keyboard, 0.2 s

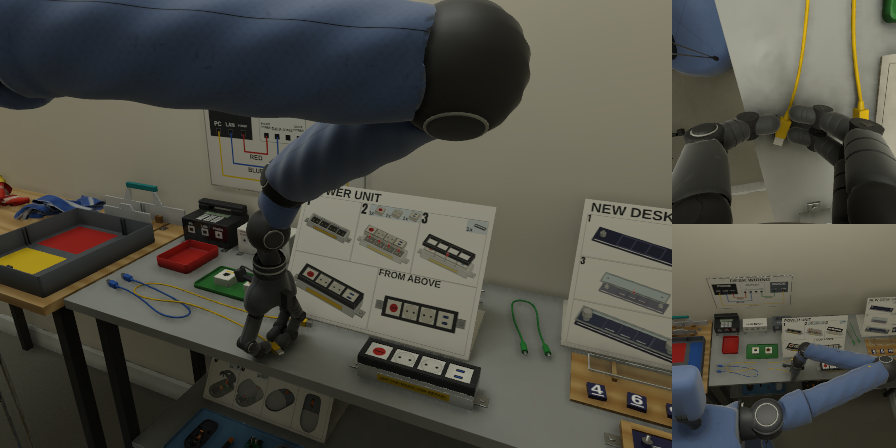R -131 587 790, -5 99 9, 61 -5 79, 8, tips 0 -16 159, 15 15 160, -15 15 161. Base. Camera 593, 0 38 92, 100 0 0

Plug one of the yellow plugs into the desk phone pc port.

> a1 f3 s1 k3 l2 x3 B 0 0 -0.1
